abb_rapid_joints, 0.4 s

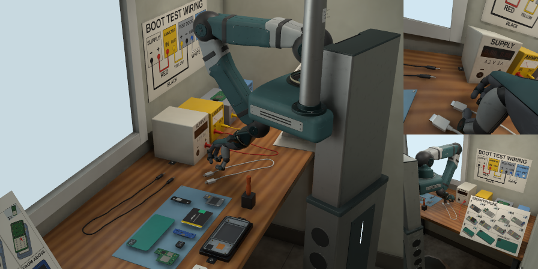R joints -16 80 135 -81 38, 357 119 850, 12 42 -90, 97 -24 2, 14, tips 17 26 107, 17 67 107, 6 43 74. Torso joints 835. Base. Camera -763 1199 1755, 66 -61 -45, -69 -72 -4
MoveAbsJ [-16.0,80.4,135.3,-80.8,38.4], vmax, fine, tool0;
g_MoveTo 14.0;
Set_thumb [17.4,26.4,106.5];
Set_index [17.3,67.3,107.4];
Set_middle [5.9,43.4,74.4];
Set_torso [835.0];
Set_base [0.0,0.0,0.0];

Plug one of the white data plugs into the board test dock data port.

MoveAbsJ [-17.5,84.5,127.9,-77.5,38.4], vmax, fine, tool0;
g_MoveTo 13.8;
Set_thumb [17.5,26.3,106.5];
Set_index [17.2,67.3,107.3];
Set_middle [5.7,43.5,73.8];
